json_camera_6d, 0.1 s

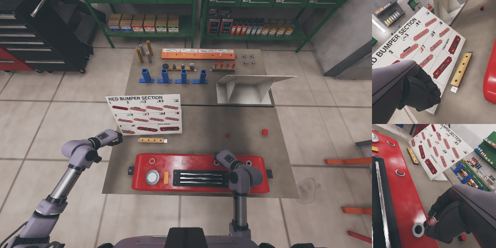R 188 212 733, -1 33 94, -62 -74 25, 19, tips 15 28 125, 22 62 126, 5 62 126, -12 41 60, -27 39 54. L -391 103 746, 1 34 94, -58 77 -27, 0, tips 15 -42 124, 21 -52 125, 5 -52 125, -12 -41 60, -27 -39 55. Base. Head 0 69. Camera 875, 0 -36 -93
{"right": {"position": [0.188, 0.212, 0.733], "rotation": [-0.782, 0.585, -0.215, -0.623, -0.740, 0.253], "gripper": 0.019, "thumb": [0.015, 0.028, 0.125], "index": [0.022, 0.062, 0.126], "middle": [0.005, 0.062, 0.126], "ring": [-0.012, 0.041, 0.060], "little": [-0.027, 0.039, 0.054]}, "left": {"position": [-0.391, 0.103, 0.746], "rotation": [0.818, 0.538, -0.206, -0.576, 0.771, -0.271], "gripper": 0.000, "thumb": [0.015, -0.042, 0.124], "index": [0.021, -0.052, 0.125], "middle": [0.005, -0.052, 0.125], "ring": [-0.012, -0.041, 0.060], "little": [-0.027, -0.039, 0.055]}, "base": [0.000, 0.000, 0.000], "head": [-0.001, 1.201]}

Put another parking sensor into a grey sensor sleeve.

{"right": {"position": [0.188, 0.218, 0.730], "rotation": [-0.780, 0.586, -0.220, -0.625, -0.738, 0.253], "gripper": 0.004, "thumb": [0.016, 0.034, 0.124], "index": [0.022, 0.057, 0.125], "middle": [0.005, 0.060, 0.125], "ring": [-0.011, 0.041, 0.061], "little": [-0.027, 0.039, 0.054]}, "left": {"position": [-0.390, 0.103, 0.746], "rotation": [0.818, 0.538, -0.205, -0.576, 0.772, -0.271], "gripper": 0.000, "thumb": [0.015, -0.045, 0.123], "index": [0.021, -0.049, 0.124], "middle": [0.005, -0.052, 0.125], "ring": [-0.011, -0.041, 0.060], "little": [-0.027, -0.039, 0.055]}, "base": [0.000, 0.000, 0.000], "head": [-0.002, 1.201]}
